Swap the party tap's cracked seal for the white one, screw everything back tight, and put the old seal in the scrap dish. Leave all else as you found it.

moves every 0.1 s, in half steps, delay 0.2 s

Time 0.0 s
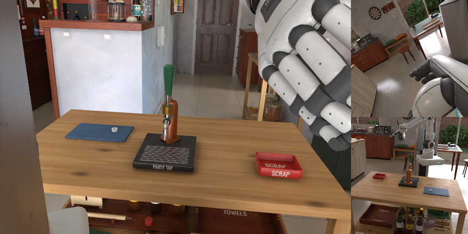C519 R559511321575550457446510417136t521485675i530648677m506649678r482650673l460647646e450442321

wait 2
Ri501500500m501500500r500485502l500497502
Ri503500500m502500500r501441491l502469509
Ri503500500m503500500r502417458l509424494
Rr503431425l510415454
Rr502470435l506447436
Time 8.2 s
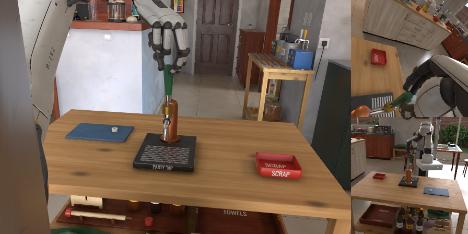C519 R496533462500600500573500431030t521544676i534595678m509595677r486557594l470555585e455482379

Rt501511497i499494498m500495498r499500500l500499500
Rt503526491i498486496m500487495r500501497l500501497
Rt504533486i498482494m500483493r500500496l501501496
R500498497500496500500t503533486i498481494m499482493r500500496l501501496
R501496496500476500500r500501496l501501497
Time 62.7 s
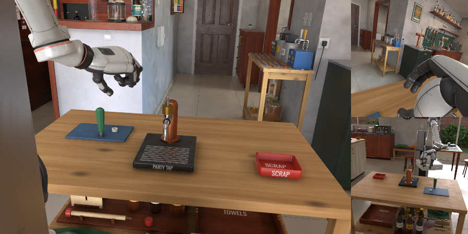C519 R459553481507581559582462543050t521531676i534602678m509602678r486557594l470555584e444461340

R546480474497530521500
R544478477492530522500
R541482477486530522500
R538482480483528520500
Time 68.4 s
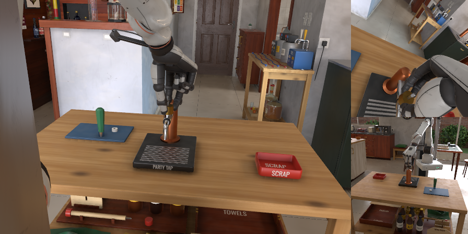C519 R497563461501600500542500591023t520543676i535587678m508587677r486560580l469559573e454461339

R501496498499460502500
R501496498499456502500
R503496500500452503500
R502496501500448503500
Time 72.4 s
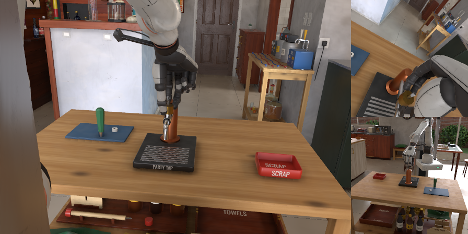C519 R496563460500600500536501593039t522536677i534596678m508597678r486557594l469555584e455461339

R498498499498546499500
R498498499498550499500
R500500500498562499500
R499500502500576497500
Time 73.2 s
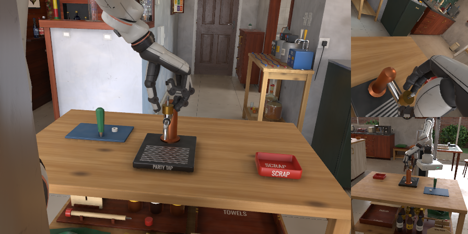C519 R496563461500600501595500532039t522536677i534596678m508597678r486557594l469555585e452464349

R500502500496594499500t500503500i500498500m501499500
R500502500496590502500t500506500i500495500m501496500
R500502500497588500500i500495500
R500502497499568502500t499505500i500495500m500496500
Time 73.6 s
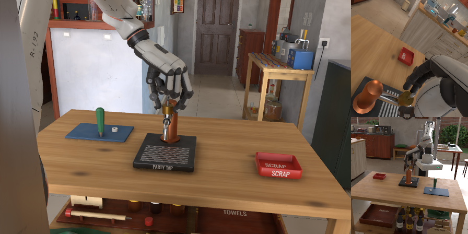C519 R497562461501600501593500463038t522536677i534596678m509597678r486557594l469555585e453474368

R498504496499532502500t499505500i500495500m500496500
Rt500501500i500499500m499500500
R497498497499500502500t502516496i499494498m499494498r500500498l501500498
R498500499t503531489i497486495m499488495r500500496l501501496
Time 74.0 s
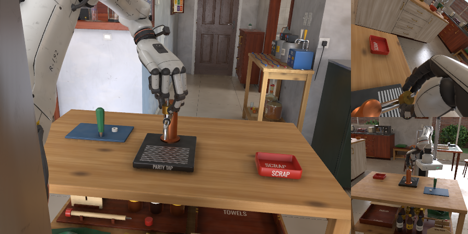C519 R497563461501600501565500424028t521541677i534590678m509592678r486557594l469555585e456484381

Rt504535487i497483494m500485494r500500496
R501498496500480500500t503532487r500500496l501501496
R501496496500446500500t503533487i497482494r500500496l501501497
R501496496500422500500t503531489i497484495m499487495r500501496l501501497
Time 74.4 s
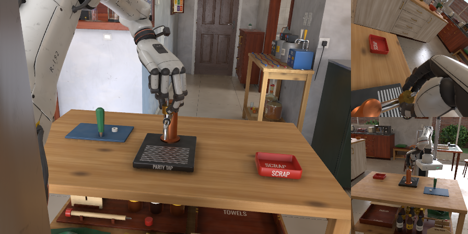C519 R496563461500600500565500424024t522545676i534590678m509591677r486557590l470556581e457485382

R500496497500410500500t503530489m499488495r500501496l500501497
R500496497502406501500i498485495m500489495r500501496l500501497
R501496496503406500500t502529490r500501496l500501497
R501496496503404500500t502528490i498486495m500490496r500501496l500501497
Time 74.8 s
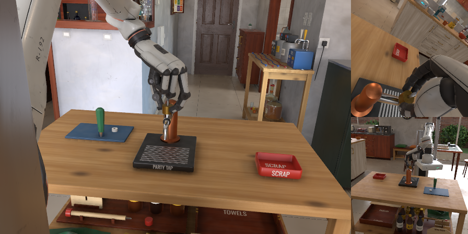C519 R496563461500600499594500467024t522544676i533590678m508590677r486558586l470557577e453474369

R500496497503408500500
R501496496502410501500r499502498l500501498
R503496497502418501500
R503496497504432501500
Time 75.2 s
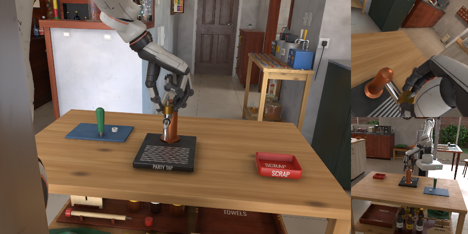C519 R496563461500600499593500536024t522544676i534590677m508590677r486559581l469559573e452464349

R501496498504442501500
R501496498502452501500
R501496498502458501500
R501496498503460503500
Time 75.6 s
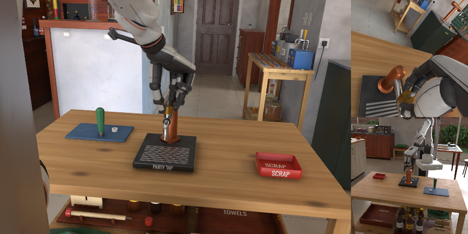C519 R497563460501600499562501579024t522544676i534590677m508590677r485560580l469560572e453461340

R503496500503460503500
R503496500502462501500t501527491i498486496r500501499
R503496500502462501500
R503496500502460501500
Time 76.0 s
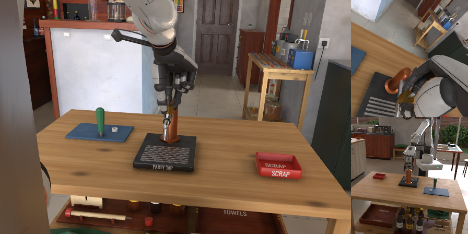C519 R497563460500600499534501594024t523544676i534590677m508590677r485560580l469560572e455461339

R503496500502456501500
R503496500500454503500
R503496500500446503500
R503496500502442501500
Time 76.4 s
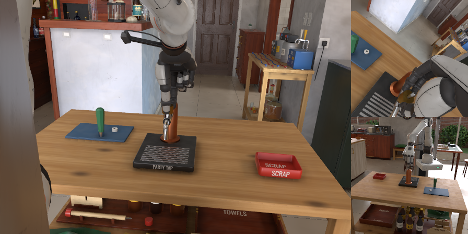C519 R497563460501600500504500600024t523544676i534590678m508590677r486561579l469560572e458462341

R503496500500434500500
R502496501499424502500
R502498501497418503500
R502498501497410503500
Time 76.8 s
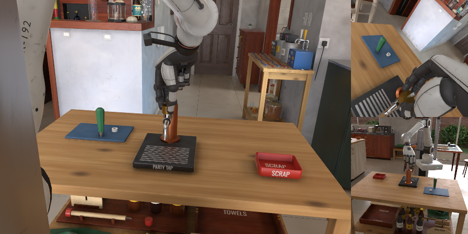C519 R497563460502600500460501592024t523544676i534590678m508590677r486561579l469560572e465465348

R502498501497408503500
R500498500497410503500t499527491
R500498500497414503500t499523492i498488496m500492497
R500498500496442502500t500510498i499495499m500496499
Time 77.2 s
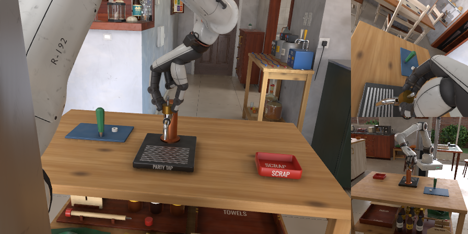C519 R497563461501600501412501548024t523544676i534590678m508590677r486561579l469560572e475476364

R500498500497478500500t501500500i500501500m500499500
R498498499497496500500t500499500i500501500m500501500
Rt500498500i500501500m500502500
Rt500498500i500502500m500502500
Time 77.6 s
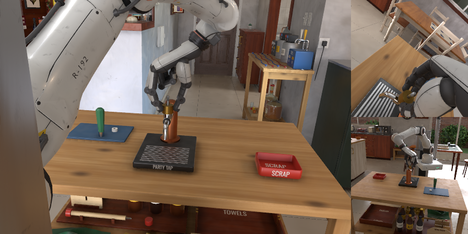C519 R497563461500600501400500506026t523543677i535591678m508591677r486561579l469560572e480486375

Rt500496500i500504500m500504500r500500501l500500501
Rt499495500i499505500m500505500r500499502l500499502
Ri499503500m500503500r500497509l501497507
R500498497500516500500t499498500r500498506l502495507
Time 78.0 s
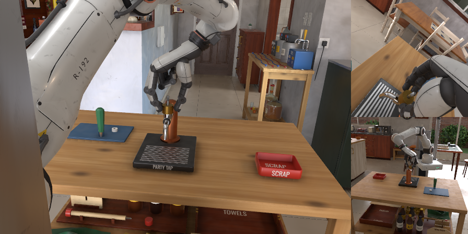C519 R497563461500600500400500507032t523540677i535594678m508594677r486561580l469560572e480487375

R500498497500550500500m501500501r500496506l501498507
R498496496501576498500r500498505l500500504
R497494495503588497500l500501504
R497494495504592498500r500500503
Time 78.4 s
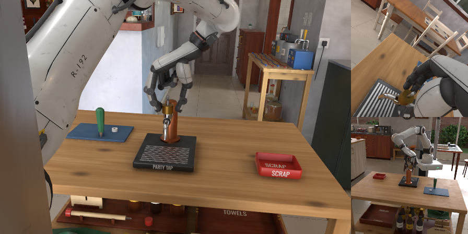C519 R497563461500600499403500523039t522537677i534597678m509597678r486557588l470555580e479483372

R498494496504592498500r500501502l501500502
R498494496504586498500r500501502
R497496497504580498500
R497496497504570498500
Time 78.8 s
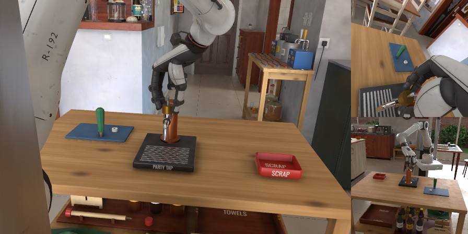C519 R497563461500600498438501579039t522536677i534597678m509597678r486556592l469556584e470470355

R497496497503560497500
R498496496501554496500
R497496497501550496500
R497496500503546497500
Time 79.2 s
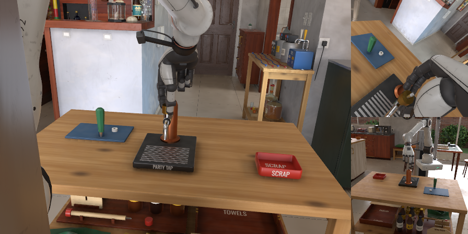C519 R497563460499600499487501599039t522536677i534597678m509597678r486557593l470556584e461463344

R497496500501540498500
R497496500501538498500
R498498499500538497500
R498498499500538497500
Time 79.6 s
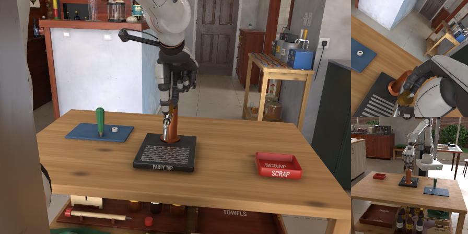C519 R497563460499600499523501597039t522536677i534597678m509597678r486557593l470556584e456462339

R497498500500540497500
R497498500500542497500
R497498500500546497500
R497498500500550497500
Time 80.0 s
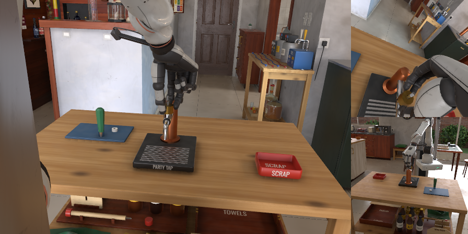C519 R497563460499600500550501587039t522536677i534597678m509597678r486557593l470556584e454461339

R498498499498562499500
R500498500498576499500
R499500502500586497500
R499500502500590497500
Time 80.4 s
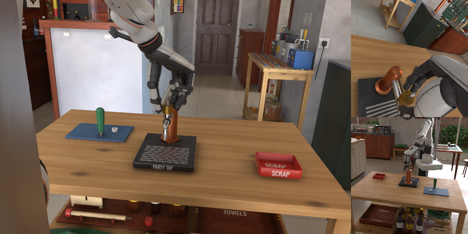C519 R497563460499600500579501561039t522536677i534597678m509597678r486557594l470556584e453462342

R499500502497594497500
R500500500496594499500
R500502500497594500500t499502500i500498500m500497500
R498502499498592499500t499505500i500495500m500494500
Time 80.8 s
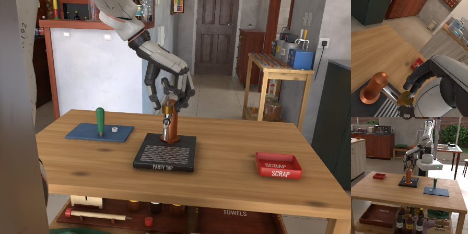C519 R497562461500600501600500497039t522536677i534597678m509597678r486557594l470556584e452468358

R498502499497588500500
R498502499499566502500t500504500i500495500m500494500
R501502498499530502500t500504500i500495500m500499499
R500500497499508502500t500499500i500495500
